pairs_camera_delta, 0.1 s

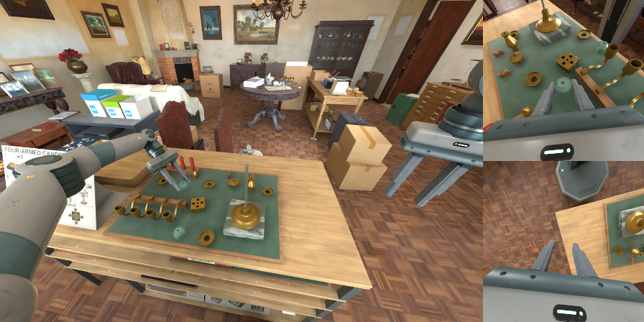R 392 81 385, 0 80 60, -85 -31 42, 46. L -268 109 740, 59 80 12, -56 51 -66, 42. Base. Camera 1445, 0 -80 -60

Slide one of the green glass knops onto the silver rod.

R: position x=+0 y=+0 z=+0 | L: position x=+39 y=-32 z=-49 rotation rx=-0.4 ry=+5.0 rz=+3.8 grip=-6 | base forward=+0 left=+0 turn_left=+0.0
